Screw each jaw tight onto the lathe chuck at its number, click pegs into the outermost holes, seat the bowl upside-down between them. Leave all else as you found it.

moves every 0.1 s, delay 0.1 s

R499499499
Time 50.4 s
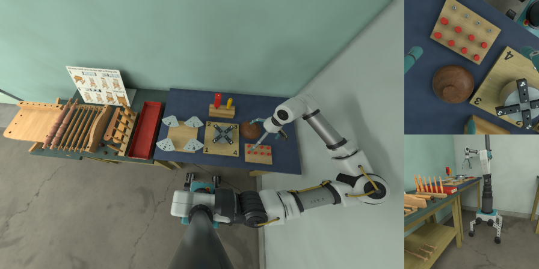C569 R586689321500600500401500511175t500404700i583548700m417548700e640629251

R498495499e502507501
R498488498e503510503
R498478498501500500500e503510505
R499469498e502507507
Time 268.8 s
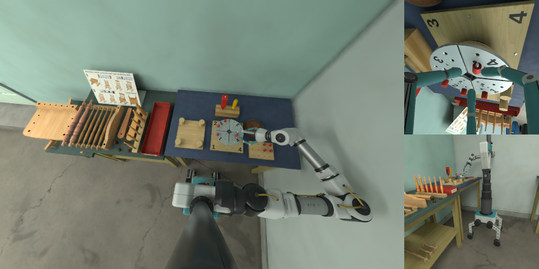C569 R565716335451580535438496422038t500474700i522513700m478512699e646654232

R491495503508464470500e499506548
R491496503507463471500e496502550
R491496504505462472500
R491496504503461473500
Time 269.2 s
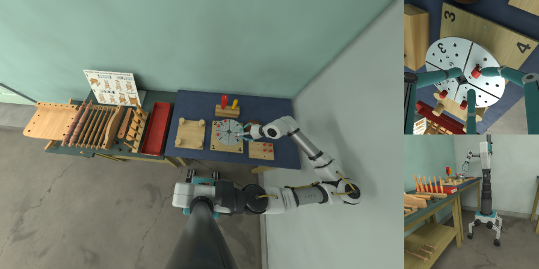C569 R564716336466590526475519405038t500474700i522513700m478512699e645656247

R490496504501460474500
R490497503499459475500
R490497503497458476500
R490497503495458478500
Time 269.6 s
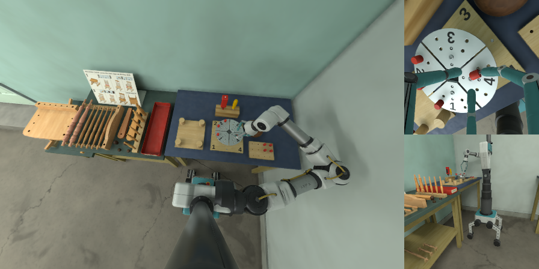C569 R563716336484597517524520405038t500474700i522513700m478512699e642656266

R490498503492458479500
R490498504491458480500e476493550
R490499503489458482500e473492548
R490499503488458483500
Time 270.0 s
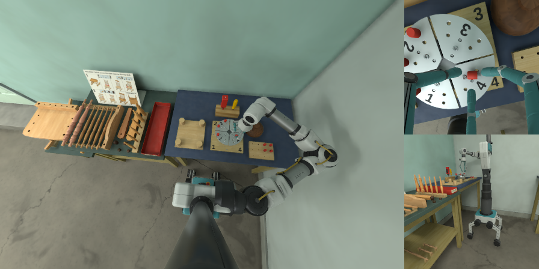C569 R562716337501600505567503425038t500474700i522513700m478512699e635655283

R491500502487462486500e474491538
R492501502488468489500e476485531
R494503502491477492500e484484520
R496504500494485495500e492486510
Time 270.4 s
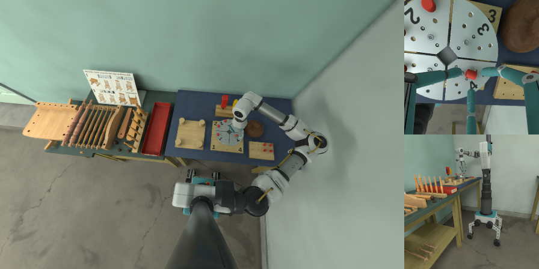C569 R560716337516599495589483459038t500474700i522513700m478512699e626652297

R498504499e496492504
hold
hold
hold
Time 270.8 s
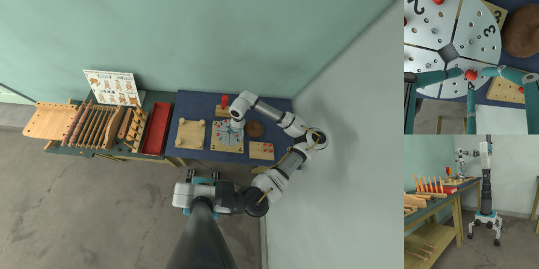C569 R560717337520598493592479468038t500474700i522513700m478512699e624648300

hold
R499504499
R499508498
R499513498
R499514498
R499512499
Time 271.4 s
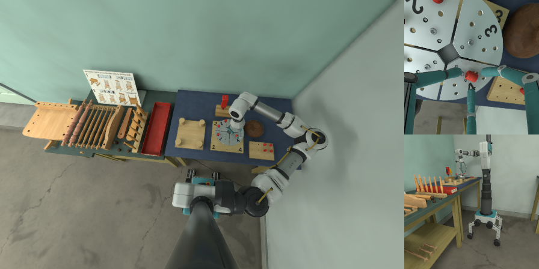C569 R560720337520598493592479468038t500474700i522513700m478512699e624649300

R499509499
R499506499
hold
hold
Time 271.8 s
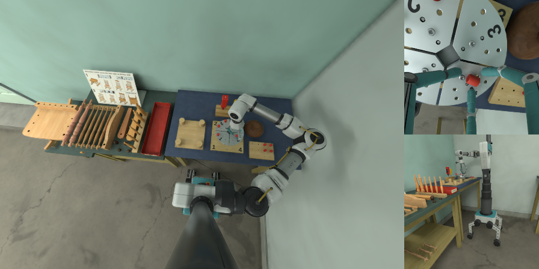C569 R560723337520598493592479468038t500474700i522513700m478512699e624651300

R499500499
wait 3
Rt500500499
R499500499
hold
hold
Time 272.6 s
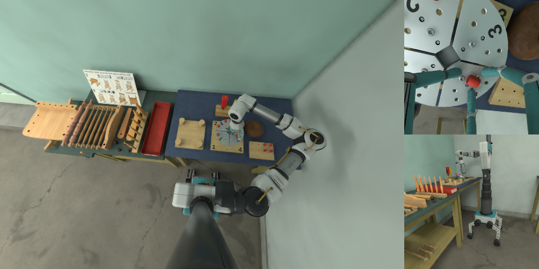C569 R561724337520598493592479468038t500475699i522513700m478512699e624651300

Rt500500501
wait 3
R499501499t500505500i495497500m504498500
hold
R499502499t500501500m504498500
R499502499i495497500m504498500
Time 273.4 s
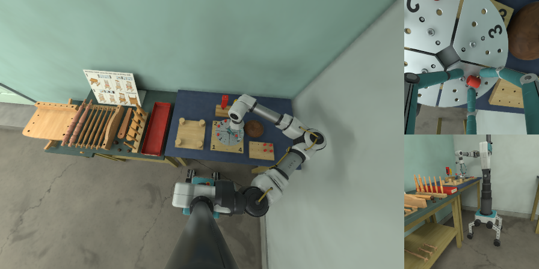C569 R560724337520598493592479468030t500479699i518511700m481511699e624651300

R499503499t500497500m504498500
Ri495497500m504498500
Ri495497500m504498500
Rt500498501i499499500m501499500
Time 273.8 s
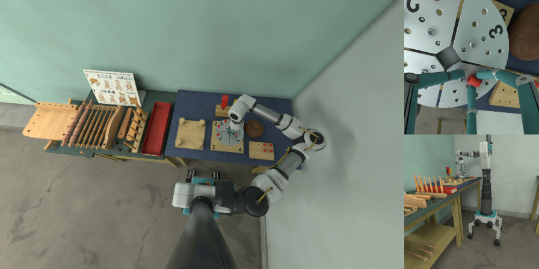C569 R560724337520598493592479468022t500480698i513508700m485509700e624651300

Rt500502500i494497497m506497498
Rt500507499i488494495m511494496
Rt500510497i484492493m516491493
Rm515492494
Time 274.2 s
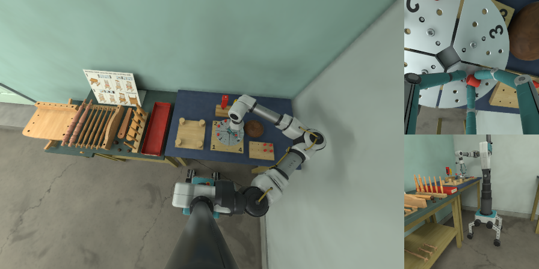C569 R561725337520598493592479468016t500485698i512505698m486506699e624651300

hold
Rm515495495
R499498499
R499497499
R499494499
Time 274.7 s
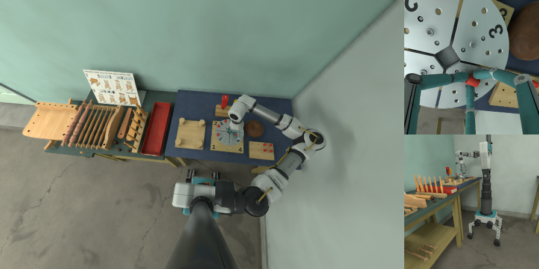C569 R561725337520598493592479468013t500488696i512503698m486505698e624651300

R499491500
R498486500
R498483499
R498483499
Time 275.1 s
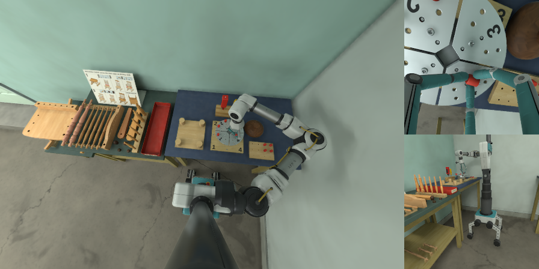C569 R561722337520598493592479468013t500488696i512503698m486505698e624651300

R499484499
R499489499
Ri485497495
Rt500502500
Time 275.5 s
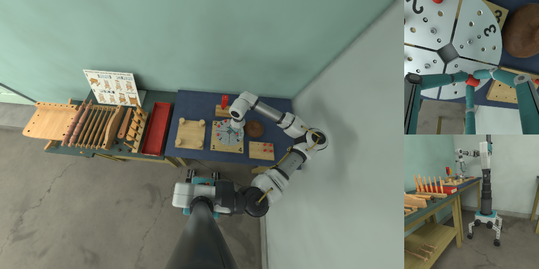C569 R561718337520598493592479468013t500488696i512503698m486505698e624649300

hold
hold
R500499499501500501500t500503499
R501499498502501504500m515496495
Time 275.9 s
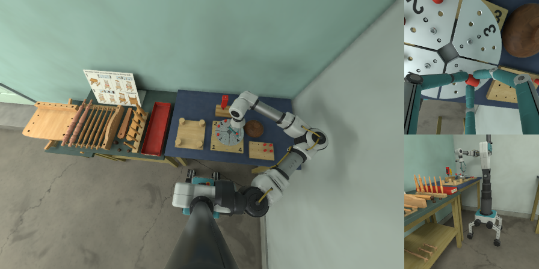C569 R561718337520598493592479468013t500487697i511503698m486505698e624649300

R503499498503501508500
R505498496505502512500
R507498496507502517500
R509498495509503521500
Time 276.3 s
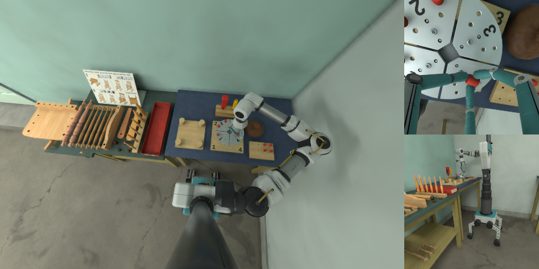C569 R561718337511599496593488466013t500487697i511503698m486505698e628650295

R511499494510503525500
R512498494511503528500
R513498493512503530500m516496495
R514499493513504532500
